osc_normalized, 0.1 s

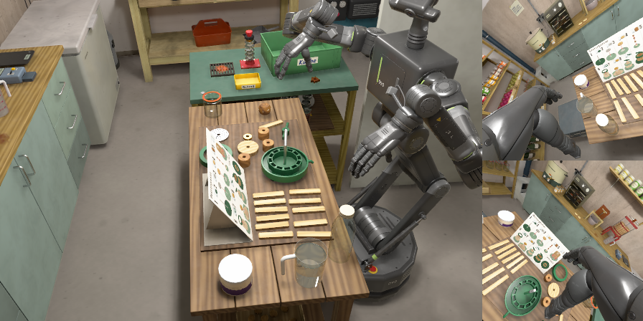R 432 -65 503, 0 0 -100, 100 0 0, 96, tips 15 -12 123, 21 106 124, 4 106 125, -13 107 122, -28 104 102. L 422 430 470, 0 0 -100, -100 0 0, 96, tips 15 12 123, 21 -106 124, 4 -106 125, -13 -107 122, -28 -104 102. Base. Camera 1033 1177 1286, -22 -72 -66, -95 32 -4

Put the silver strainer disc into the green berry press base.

[0.001, 0.000, -0.061, 0.000, 0.000, 0.000, -1.00, 0.000, 0.000, 0.000, 0.000, 0.000, 0.000, 0.000, 0.000, 0.000, 0.000, 0.000, 0.000, 0.000, 0.000, 0.000, 0.001, 0.000, -0.061, 0.000, 0.000, 0.000, -1.00, 0.000, 0.000, 0.000, 0.000, 0.000, 0.000, 0.000, 0.000, 0.000, 0.000, 0.000, 0.000, 0.000, 0.000, 0.000, 0.000, 0.000, 0.000]
